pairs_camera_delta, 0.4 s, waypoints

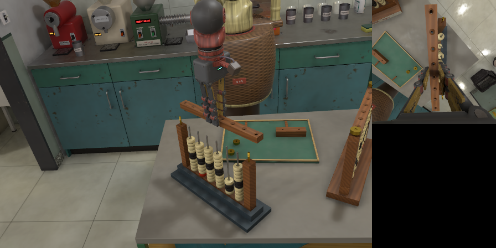R 88 -26 933, 13 83 55, -74 45 -50, 25. Base. Camera 781, -12 -83 -54

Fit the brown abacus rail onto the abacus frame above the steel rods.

position x=-8 y=+8 z=-6 rotation rx=+0.5 ry=+0.2 rz=+0.5 grip=-12 | base forward=+0 left=+0 turn_left=+0.0
